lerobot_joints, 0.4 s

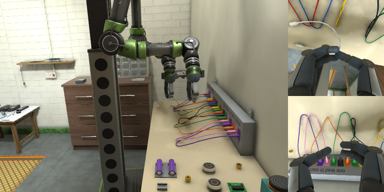R joints 3 -26 116 -44 -90 -89, 290 -319 933, 1 -7 -100, 8 99 -7, 20, tips 0 -19 130, 12 18 130, -12 18 131. L joints -64 -10 98 22 -53 149, 213 -137 897, -3 -1 -100, 3 -100 1, 0, tips 0 6 128, 12 -1 130, -12 -1 130. Torso joints 801. Base. Camera 52 -1227 1225, 3 96 -27, 100 -4 -5
{"right_j1.pos": 3.3, "right_j2.pos": -25.7, "right_j3.pos": 115.7, "right_j4.pos": -43.8, "right_j5.pos": -90.3, "right_j6.pos": -88.5, "right_grip.pos": 16, "right_thumb_x.pos": 0.0, "right_thumb_y.pos": -19.2, "right_thumb_z.pos": 129.8, "right_index_x.pos": 11.5, "right_index_y.pos": 17.7, "right_index_z.pos": 130.5, "right_middle_x.pos": -11.5, "right_middle_y.pos": 17.7, "right_middle_z.pos": 130.5, "left_j1.pos": -64.0, "left_j2.pos": -9.7, "left_j3.pos": 98.0, "left_j4.pos": 21.7, "left_j5.pos": -52.7, "left_j6.pos": 148.6, "left_grip.pos": 0, "left_thumb_x.pos": 0.0, "left_thumb_y.pos": 6.5, "left_thumb_z.pos": 127.9, "left_index_x.pos": 11.5, "left_index_y.pos": -1.0, "left_index_z.pos": 130.2, "left_middle_x.pos": -11.5, "left_middle_y.pos": -0.5, "left_middle_z.pos": 130.2, "t1.pos": 801.4, "forward.pos": 0.0, "left.pos": 0.0, "turn_left.pos": 0.0}

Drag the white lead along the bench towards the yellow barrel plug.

{"right_j1.pos": 3.3, "right_j2.pos": -25.7, "right_j3.pos": 115.7, "right_j4.pos": -43.8, "right_j5.pos": -90.3, "right_j6.pos": -88.5, "right_grip.pos": 16, "right_thumb_x.pos": 0.0, "right_thumb_y.pos": -19.0, "right_thumb_z.pos": 129.7, "right_index_x.pos": 11.5, "right_index_y.pos": 18.2, "right_index_z.pos": 130.6, "right_middle_x.pos": -11.5, "right_middle_y.pos": 17.9, "right_middle_z.pos": 130.3, "left_j1.pos": -64.4, "left_j2.pos": -3.9, "left_j3.pos": 80.1, "left_j4.pos": 31.1, "left_j5.pos": -41.1, "left_j6.pos": 136.2, "left_grip.pos": 0, "left_thumb_x.pos": 0.0, "left_thumb_y.pos": -5.4, "left_thumb_z.pos": 119.9, "left_index_x.pos": 11.5, "left_index_y.pos": 9.1, "left_index_z.pos": 123.3, "left_middle_x.pos": -11.5, "left_middle_y.pos": 8.4, "left_middle_z.pos": 123.2, "t1.pos": 801.4, "forward.pos": 0.1, "left.pos": 0.0, "turn_left.pos": 0.0}
